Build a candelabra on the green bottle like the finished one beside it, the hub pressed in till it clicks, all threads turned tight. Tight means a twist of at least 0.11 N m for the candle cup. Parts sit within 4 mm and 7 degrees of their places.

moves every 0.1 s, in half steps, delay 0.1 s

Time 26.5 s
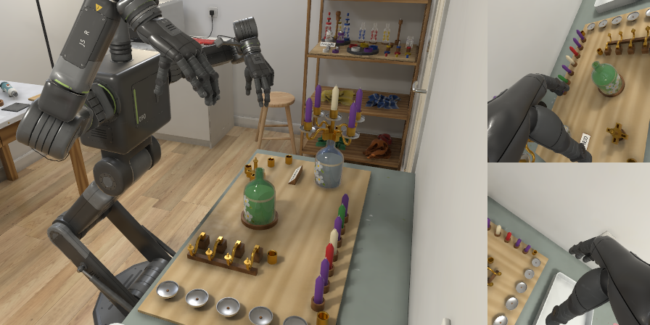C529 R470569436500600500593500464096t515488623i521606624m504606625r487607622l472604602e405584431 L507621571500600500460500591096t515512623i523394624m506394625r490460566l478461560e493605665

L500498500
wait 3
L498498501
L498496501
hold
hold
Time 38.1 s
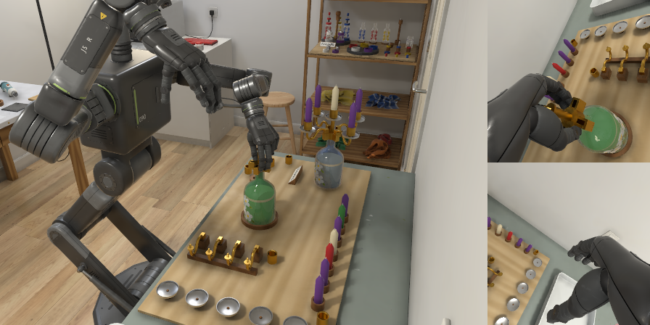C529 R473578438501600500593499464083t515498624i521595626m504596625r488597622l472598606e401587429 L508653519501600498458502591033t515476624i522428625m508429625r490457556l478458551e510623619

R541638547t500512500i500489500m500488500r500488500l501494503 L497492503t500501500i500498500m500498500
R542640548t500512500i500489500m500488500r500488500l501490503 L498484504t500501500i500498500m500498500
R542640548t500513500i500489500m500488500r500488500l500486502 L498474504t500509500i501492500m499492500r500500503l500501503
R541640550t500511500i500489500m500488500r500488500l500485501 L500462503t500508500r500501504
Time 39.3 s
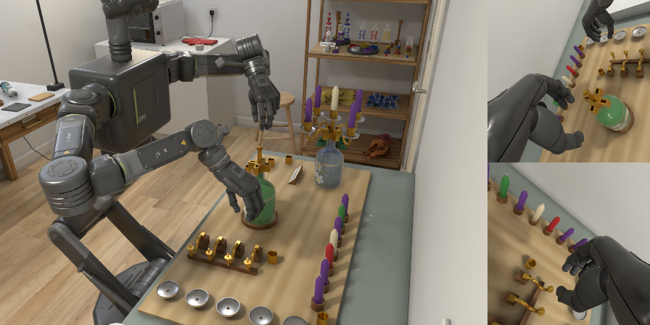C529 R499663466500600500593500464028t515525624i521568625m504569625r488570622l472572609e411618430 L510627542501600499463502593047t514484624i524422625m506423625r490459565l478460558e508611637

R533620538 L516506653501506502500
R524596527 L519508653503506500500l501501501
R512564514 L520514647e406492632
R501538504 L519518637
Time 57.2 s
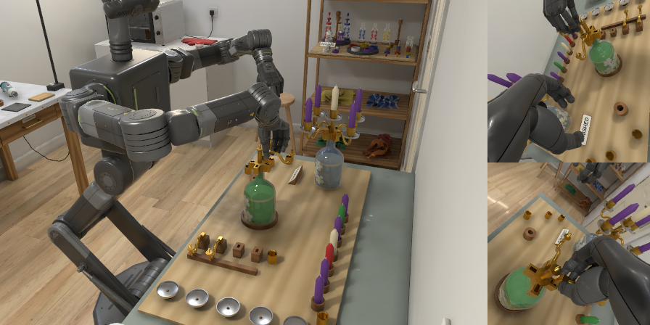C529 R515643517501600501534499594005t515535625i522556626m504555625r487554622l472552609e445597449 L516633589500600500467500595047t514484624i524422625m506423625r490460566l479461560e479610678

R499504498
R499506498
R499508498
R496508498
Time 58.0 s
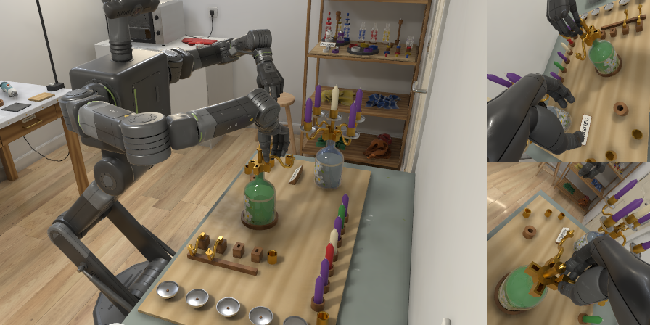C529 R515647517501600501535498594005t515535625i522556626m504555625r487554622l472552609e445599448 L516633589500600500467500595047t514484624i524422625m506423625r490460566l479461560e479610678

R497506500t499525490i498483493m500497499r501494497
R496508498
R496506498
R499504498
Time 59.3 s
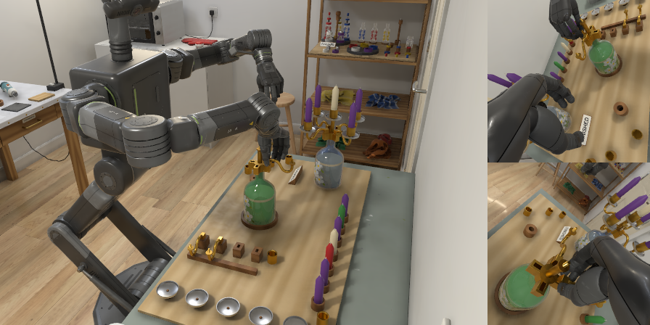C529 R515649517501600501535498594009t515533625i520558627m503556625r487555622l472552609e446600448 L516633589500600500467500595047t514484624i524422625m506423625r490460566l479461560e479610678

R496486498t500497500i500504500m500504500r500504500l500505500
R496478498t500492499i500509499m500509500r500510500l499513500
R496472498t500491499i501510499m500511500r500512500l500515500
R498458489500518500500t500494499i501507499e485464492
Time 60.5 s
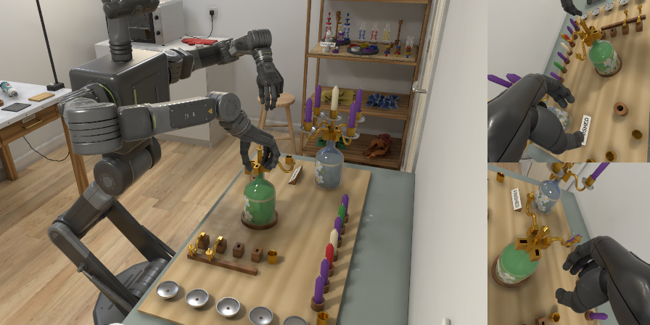C529 R502647494501600499593499536030t515524624i521569625m504570625r487570622l472572610e419588434 L516633588500600500467500595047t514484624i524422625m506423625r490460566l479461560e479610678

R419602459500574500500e466546479
R425608462500568500500e478556484 Le498494501
R430610463500564500500e488564489
R444602466500552500500e493564492
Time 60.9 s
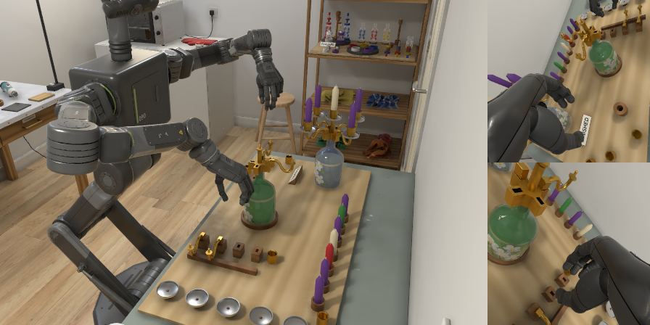C529 R488665487501600499600499493030t515524624i521569625m504570625r487570622l472572610e413596430 L516633589500600500467500595047t514484624i524422625m506423625r490460566l479461560e479609678

R459584472500540500500e502550499 L499498498
R477562483500524500500
R489544494
R497526500
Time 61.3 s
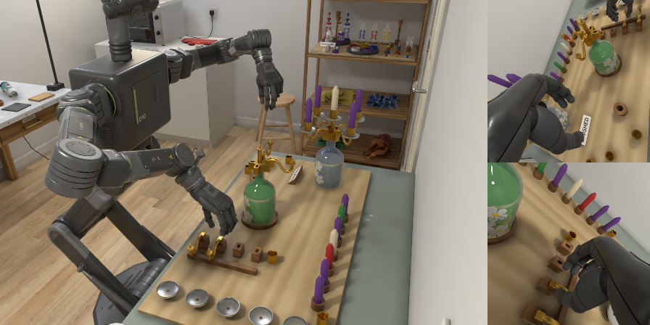C529 R479684481500600500593500465030t515524624i521569625m504570625r487570622l472572610e413607430 L516633588500600500467500594047t514484624i524422625m506423625r490460566l479461560e479609678

hold
hold
hold
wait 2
R502498499
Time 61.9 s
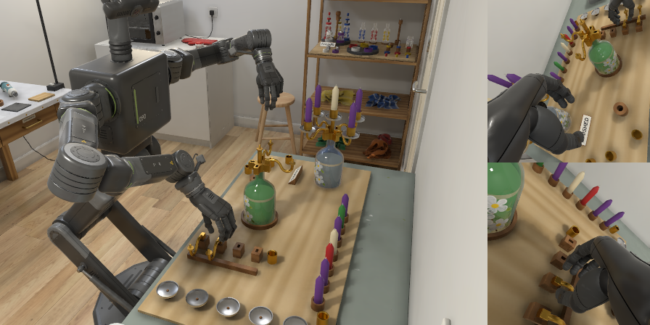C529 R479686482500600500593500464030t515524624i521569625m504570625r487570622l472572610e414608430 L516633588500600500467500595047t514484624i524422625m506423625r490460566l479461560e479609678

R503498500
hold
hold
hold
R499510498500502500500t500504500i500497500m500497500r500497500l500497500
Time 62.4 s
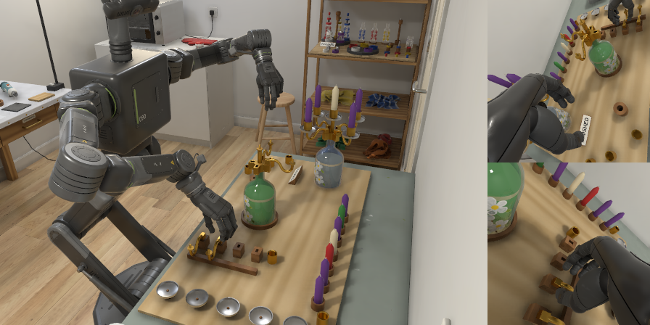C529 R479686482500600500593500464030t515524624i521569625m504570625r487570622l472572610e414608430 L516633588500600500467500595047t514484624i524422625m506423625r490460566l479461560e479609678

R499520498t500505500i500495500m500495500r500495500l500495500
R499528498t500505500m500495500r500495500
R499526498t500504500i500495500m500495500r500495500l500494500
R499520498t500504500i500495500m500495500r500495500l500494500
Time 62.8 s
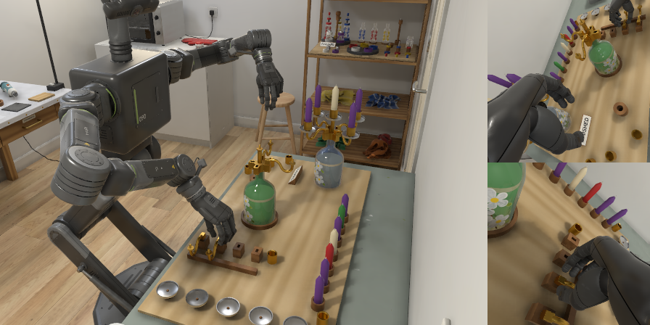C529 R479691481500600499593500464020t515530624i521564625m504564625r487564622l472566610e415611430 L516633588500600500467500595047t514484624i524422625m506423625r490460566l479461560e479609678

R500514500t500504500i500495500m500495500r500495500l500494500
Rt500504500i500495500m500495500r500495500l500494500
Rt500504500i500495500m500495500r500495500l500494500
Rt500504500i500495500m500495500r500495500l500494500
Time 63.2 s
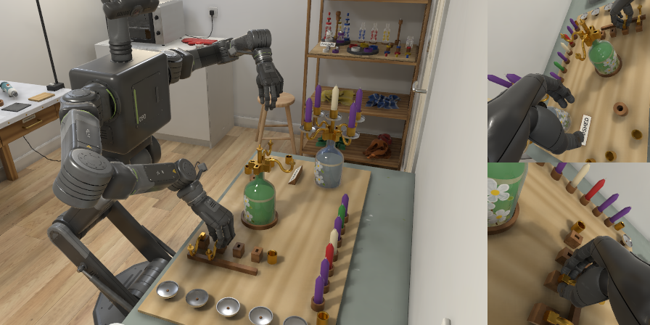C529 R480693481500600500593500464010t515534625i521559626m504558625r487558622l472558610e415612431 L516633588500600500467500595047t514484624i524422625m506423625r490460566l479461560e479609678

Rt500499500i500499500m500495500r500495500l500495500
Rt500502499i500498499m500499499r500494500
Rt501512497i500494498m500499499r501498499
Rt502522493i499489496m500497498r501498499
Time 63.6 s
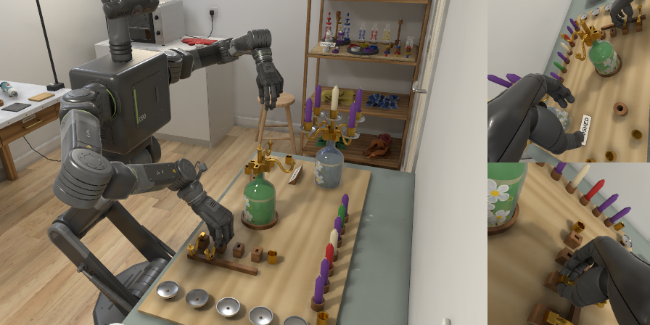C529 R480693481500600500593500464008t515533625i521557626m504556625r487553622l472553610e415612431 L516633588500600500467500595047t514484624i524422625m506423625r490460566l479461560e479609678

R497498500t502527489i499486494m500494497r501497499
R497490500t502524490i499485494r500497499
R500480500t502524490i499483493r500496498l501499500
R500466500r501495498e496480498
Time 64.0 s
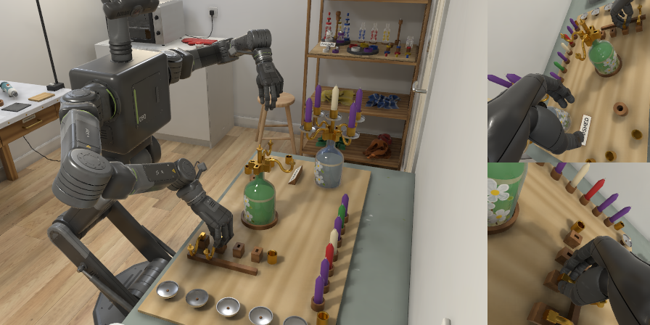C529 R479691481500600500593500464005t516536624i521558626m504555625r487554622l472553610e415612430 L516633588500600500467500595047t514484624i524422625m506423625r490460566l479461560e479609678

R501456502500504500500e502470499
R509436513500522500500
R519418528500544500500
R529402552500564500500
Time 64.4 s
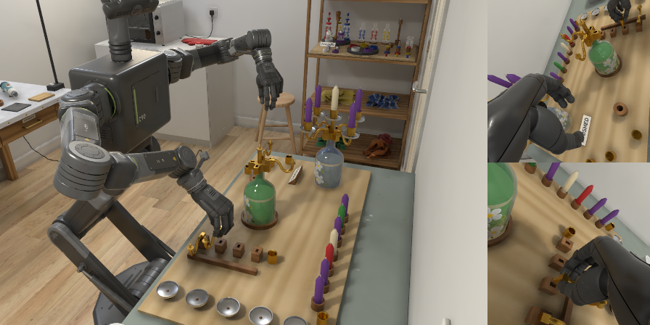C529 R481680484500600500587500451005t516536624i521558626m504554625r488553622l473552610e420606432 L516633588500600500467500595047t514484624i524422625m506423625r490460566l479461560e479609678

R533394569498580501500e643462579
R533388583500586503500e650430605
R526388588498588501500t500523490m501495498e635396624
R525390590498590501500e606374641
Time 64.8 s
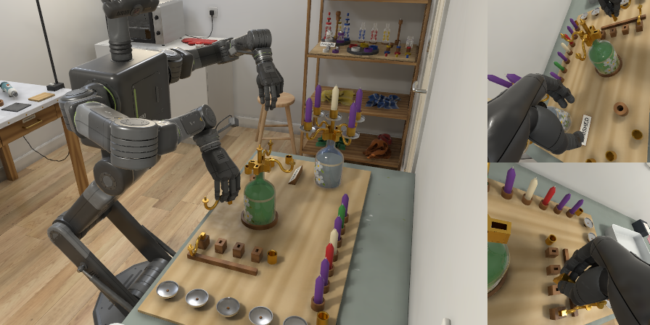C529 R487659499500600500548501412005t516536624i521558626m504554625r488553622l473552610e446593450 L516633588500600500467500595047t514484624i524422625m506423625r490460566l479461560e479609678

R529396589498592501500e576368648
R545418588498590501500e556384658
R562442584500584500500e545422652
R561470564500564500500e537474616
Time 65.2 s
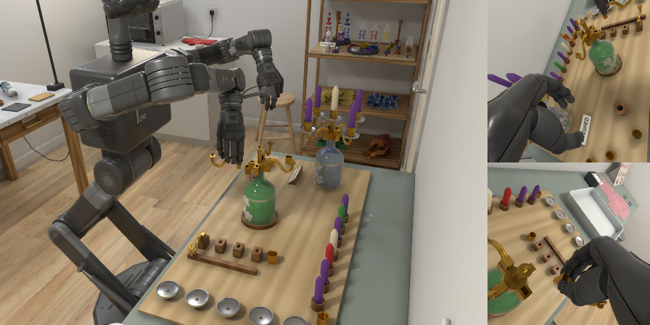C529 R496643516499600500489500401005t516536624i521558626m504554625r488553622l473552610e459572480 L516633589500600500467500595047t514484624i524422625m506423625r490460566l479461560e479609678

R546490537500542500500e530518562
R523500514500524500500e522532526
R510500505502512499500e512526505
Re507518499
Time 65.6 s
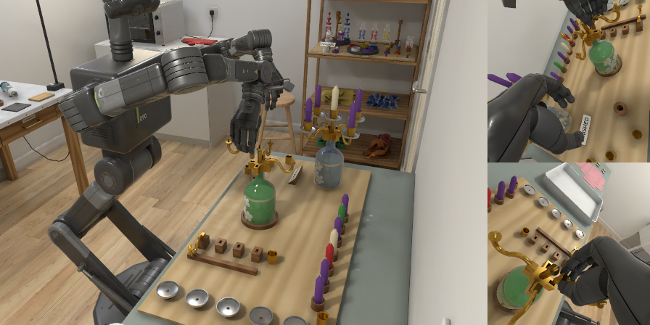C529 R503642521499600500468500405005t516536624i521558626m504554625r488553622l473552610e463576488 L516633588500600500467500595047t514484624i524422625m506423625r490460566l479461560e479609678

R498498501
hold
hold
Rt499523491r500495498
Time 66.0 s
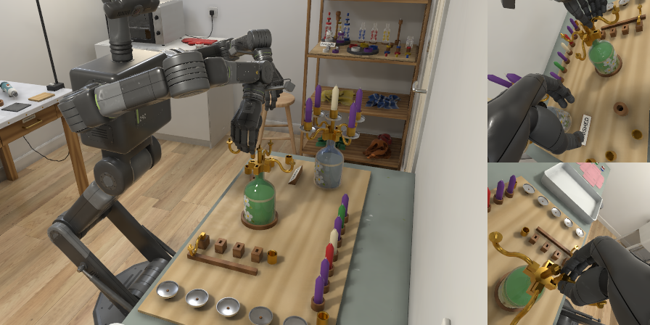C529 R503642522499600500468500405005t516536624i521558626m504554625r488553622l473552610e464577488 L516633589500600500467500595047t514484624i524422625m506423625r490460566l479461560e479609678

hold
hold
hold
Ri499484494m500496499
R496496498
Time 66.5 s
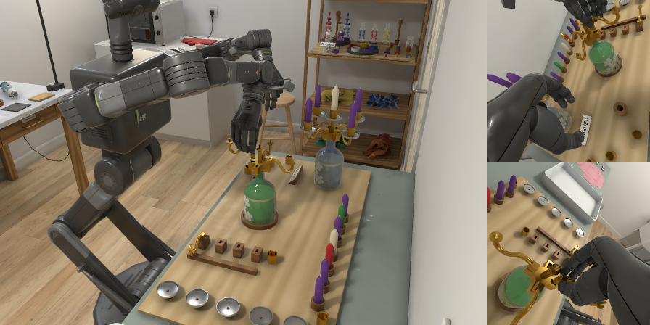C529 R503642522499600500468500405005t516536624i521557626m504554625r487553622l473552610e464577488 L516633589500600500467500595047t514484624i524422625m506423625r490460566l479461560e479609678

hold
R496498498
R496498498
hold
hold
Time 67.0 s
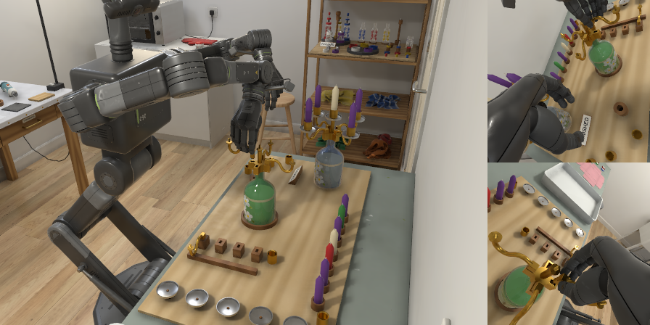C529 R502642522499600500468500405005t516536624i521557626m504554625r487553622l473552610e464577487 L516633589500600500467500595047t514484624i524422625m506423625r490460566l479461560e479609678

R499498498500498500500
R499502498498496501500
R496504498497494503500e504510502
R496504498497492503500t498523490r501495497e508520501
R497504500
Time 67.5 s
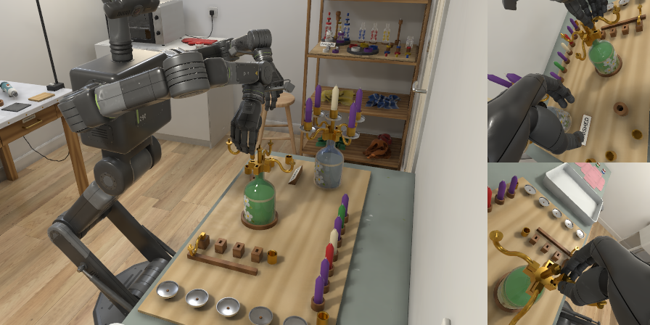C529 R502643521498600499471498404005t516536624i521557626m504554625r487553622l473552610e464578487 L516633589500600500467500595047t514484624i524422625m506423625r490460566l479461560e479609678

R497508500
R496508498499500498500
R496510498
R497510500
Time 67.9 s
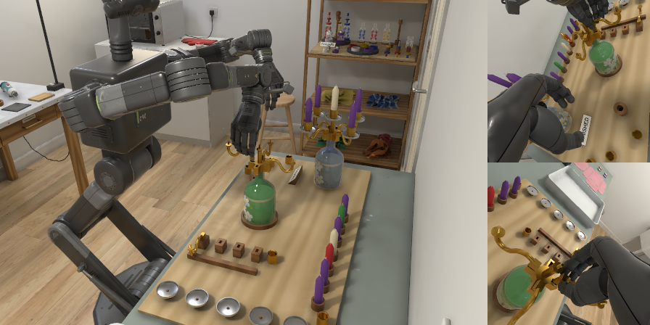C529 R502645521498600498473497404005t515536624i521557626m504554625r487553622l473552610e465580487 L516633589500600500467500595047t514484624i524422625m506423625r490460566l479461560e479609678

R497510500
R499510498
R496510498e505518496
R496508498e506520498
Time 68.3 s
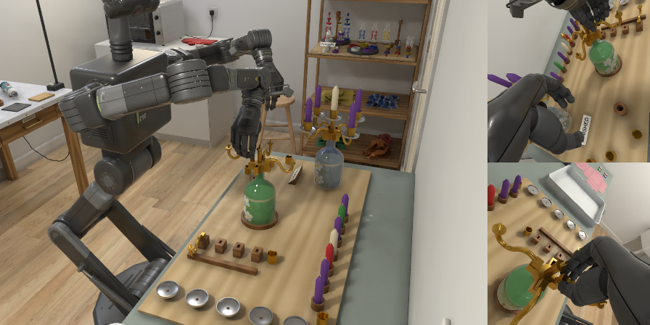C529 R503647521498600498473497404005t515536624i521557626m504554625r487553622l473552610e465582487 L516633589500600500467500595047t514484624i524422625m506423625r490460566l479461560e479609678

R496508498
R497508500
hold
hold
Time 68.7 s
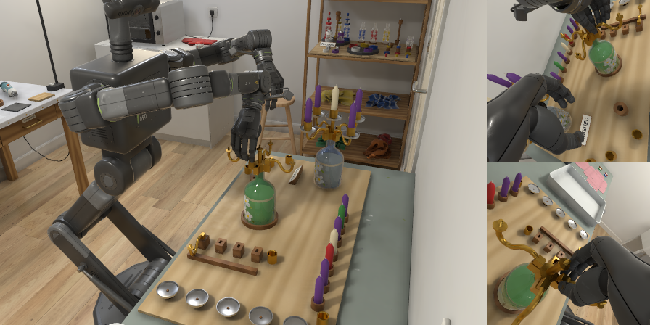C529 R502649521498600498473497404005t515536624i521557626m504554625r487553622l473552610e466584487 L516633589500600500467500595047t514484624i524422625m506423625r490460566l479461560e479609678

hold
Rt498512496i500491497m500498499r501498499
R496496498t499500500i500499500m500499500r500499500
Rt500499500i500501500m500501500r500501500l500501500
Rt500499500i500502500m500502500r500502500l500502500
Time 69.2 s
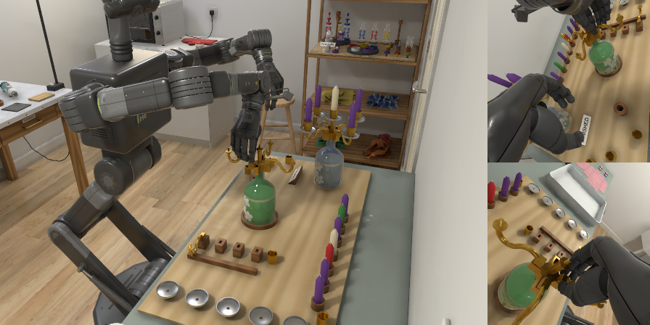C529 R502649521498600498473497404007t515534625i521558626m504554626r487554622l473552610e466584486 L516633589500600500467500595047t514484624i524422625m506423625r490460566l479461560e479609678

R499492498t500499500i500502500m500503500r500503500l500503500
R499484498t500498500i500503500m500503500r500503500l500504500
R499476498t500492500i500507500m500510500r500511500l500509500e495478507
R495468497500498500500t500491499i500509499m500512499r500514500l500513500e491468505
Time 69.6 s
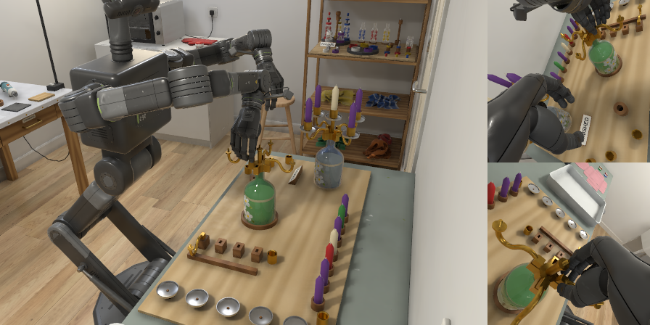C529 R502647521498600498473497404013t515532625i521561626m504558626r487557622l473556610e465582487 L516633589500600500467500595047t514484624i524422625m506423625r490460566l479461560e479609678

R476458484500486500500t500494500m500510500e474440488
R453454467502472499500l500509500e453418464
R426478442502452499500l500506500e432410440
R410514424501434502500e425440411
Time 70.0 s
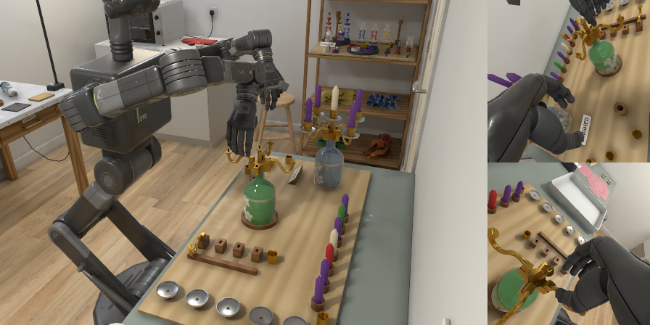C529 R497640517499600498486498401030t515524625i521569625m504569625r487570622l473569610e457568480 L516633589500600500467500595047t514484624i524422625m506423625r490460566l479461560e479609678

R410556414501420502500e431484396
R421584418501414502500e439528384
R430604426501412502500e442562381
R438612432501410502500e433572386
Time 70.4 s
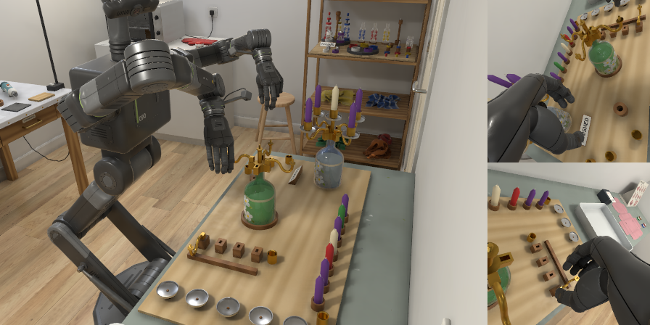C529 R481652501500600499540499408030t515524625i521569625m504569625r487570622l473572610e444571457 L516633588500600500467500595047t514484624i524422625m506423625r490460566l479461560e479609678

R441616438503408500500e413584388
R443614444503408500500e381610381
R449600457503424500500e374620395
R463582466502446499500e389604430
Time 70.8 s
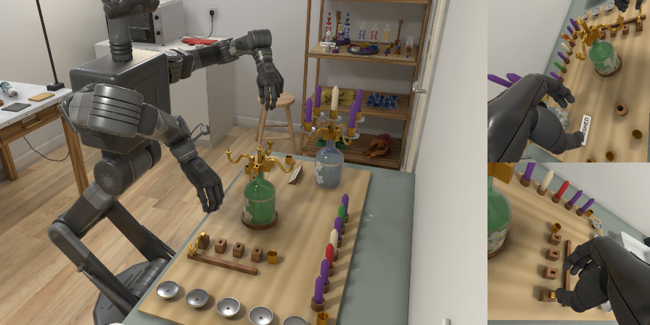C529 R469675490499600500585501448030t515524625i521569625m504569625r487570622l473572610e423591435 L516633589500600500467500594047t514484624i524422625m506423625r490460566l479461560e479610678

R481558482499470498500e433574463
R493540492
R502518499
hold
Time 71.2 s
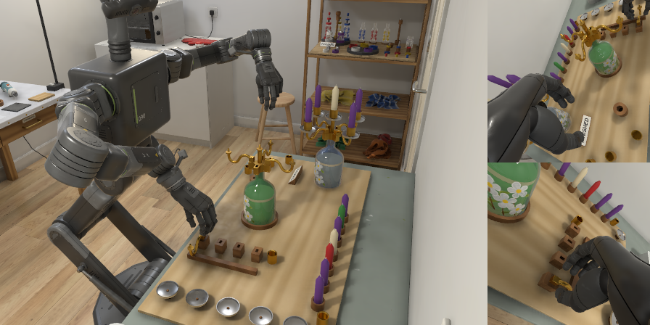C529 R465686487499600500594501465030t515524625i521569625m504569625r487570622l473572610e415601431 L516633588500600500467500595047t514484624i524422625m506423625r490460566l479461560e479609678

R502500499
hold
hold
hold
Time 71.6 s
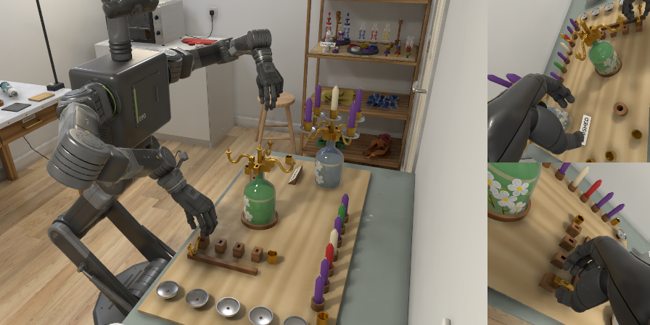C529 R466686486499600500594500465030t515524625i521569625m504569625r487570622l473572610e415601431 L516633588500600500467500595047t514484624i524422625m506423625r490460566l479461560e479609678

hold
R503500500
hold
hold
hold
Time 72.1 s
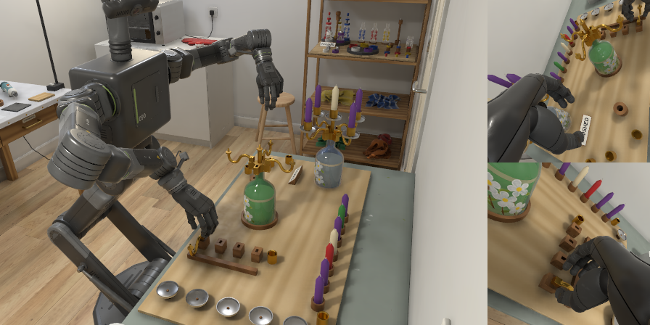C529 R466686487499600500594500465030t515524625i521569625m504569625r487570622l473572610e416601431 L516633588500600500467500595047t514484624i524422625m506423625r490460566l479461560e479609678

R502508499502500499500t500504500i500498500m500497500r500496500l500498500
R502520499502502499500t500506500i500495500m500495500r500494500l500496500e497524497
R500526500t500506500m500494500r500494500l500496499e499534498
R499526498t500505500i500495500m500494500r500494500l500495499e496534498
R500518497t500505500i500495500m500494500r500494500l500495500e493526498
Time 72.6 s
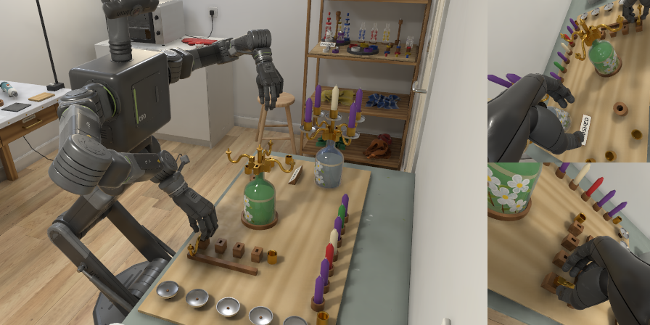C529 R467690487500600500593500464019t516530625i521565625m504564626r487564622l473568609e416607430 L516633589500600500467500595047t514484624i524422625m506423625r490460566l479461560e479609678

R499512498t499505500i500495500m500494500r500494500l500496500e490522498
R500506500t499505500i500495500m500494500r500494500l500496500e492520499
Rt500505500i500495500m500494500r500494500l500495500e490516498
Rt500501500i500495500m500496500r500494500
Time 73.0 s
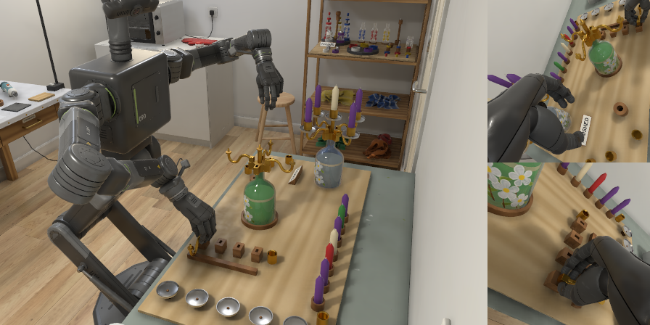C529 R467693486500600500593500464009t515534625i521559626m504557626r487557622l473562609e414610430 L516633588500600500467500595047t514484624i524422625m506423625r490460566l479461560e479609678

Rt501508497i500498499m500499499r501498499l500492500e490512498
Rt502518494i500494497m501497498r501497499l500494500
Rt502526489i499490495m501495497r501496498e490512498
Rt502526489i499488495r500497499
